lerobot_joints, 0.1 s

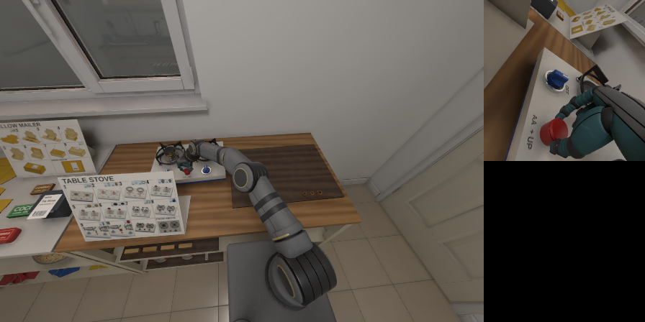R joints -18 73 35 45 -13 37 -35, 566 390 86, 0 0 -100, 43 90 0, 13, tips 5 21 105, 19 55 105, 6 37 59. Torso joints 584. Base. Head -6 49. Camera 18 152 754, 66 -7 -75, -10 -100 0
{"j1.pos": -17.6, "j2.pos": 72.7, "j3.pos": 34.5, "j4.pos": 45.4, "j5.pos": -13.2, "j6.pos": 36.6, "j7.pos": -35.5, "grip.pos": 16, "thumb_x.pos": 5.4, "thumb_y.pos": 21.1, "thumb_z.pos": 104.9, "index_x.pos": 19.0, "index_y.pos": 55.1, "index_z.pos": 105.3, "middle_x.pos": 5.6, "middle_y.pos": 37.4, "middle_z.pos": 59.1, "t1.pos": 584.4, "forward.pos": 0.0, "left.pos": 0.0, "turn_left.pos": 0.0, "pan.pos": -5.7, "tilt.pos": 48.8}

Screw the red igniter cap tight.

{"j1.pos": -17.6, "j2.pos": 72.6, "j3.pos": 34.5, "j4.pos": 45.5, "j5.pos": -13.3, "j6.pos": 36.5, "j7.pos": -35.3, "grip.pos": 0, "thumb_x.pos": 15.0, "thumb_y.pos": 32.8, "thumb_z.pos": 102.0, "index_x.pos": 15.0, "index_y.pos": 44.6, "index_z.pos": 101.9, "middle_x.pos": 5.6, "middle_y.pos": 37.4, "middle_z.pos": 59.2, "t1.pos": 584.5, "forward.pos": 0.0, "left.pos": 0.0, "turn_left.pos": 0.0, "pan.pos": -5.7, "tilt.pos": 48.7}
